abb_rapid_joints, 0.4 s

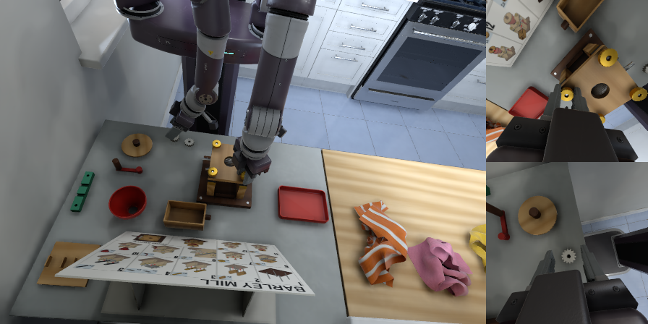R joints -48 51 35 99 -47 26 -173, 257 -81 52, -2 -49 -87, -100 3 1, 52. L joints -3 36 32 87 1 24 -55, 459 166 142, 0 0 -100, -84 -54 0, 24. Torso joints 780. Base. Camera 804 92 716, -56 9 -83, -5 99 15
T_ROB_R: MoveAbsJ [-47.6,50.8,35.2,98.8,-46.6,26.2,-173.3], vmax, fine, tool0;
T_ROB_R: g_MoveTo 52.4;
T_ROB_L: MoveAbsJ [-3.2,35.9,32.3,87.2,0.6,24.5,-54.8], vmax, fine, tool0;
T_ROB_L: g_MoveTo 24.4;
Set_torso [779.7];
Set_base [0.0,0.0,0.0];

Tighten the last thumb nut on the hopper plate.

T_ROB_R: MoveAbsJ [-47.5,50.8,35.3,98.8,-46.6,26.1,-173.2], vmax, fine, tool0;
T_ROB_L: MoveAbsJ [-3.4,35.8,32.4,87.4,-0.5,24.5,-101.5], vmax, fine, tool0;
T_ROB_L: g_MoveTo 0.4;
Set_base [0.1,0.0,0.0];
